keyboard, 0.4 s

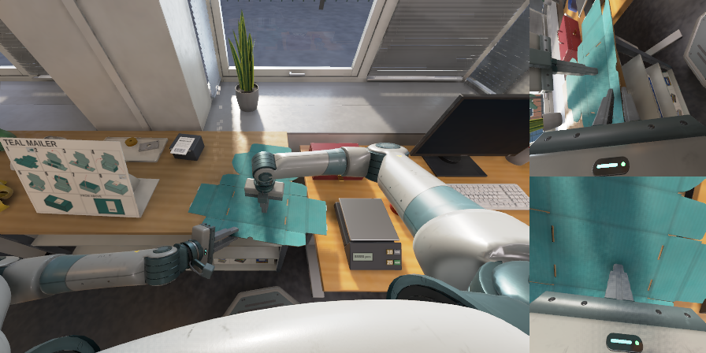R 1 666 355, 0 100 1, 99 0 -15, 0. L -110 650 247, 51 67 55, -11 68 -73, 19. Base. Head -9 52. Camera 681, 0 79 61, 100 0 0

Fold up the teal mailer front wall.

L> d2 r5 w18 k15 j2 x6
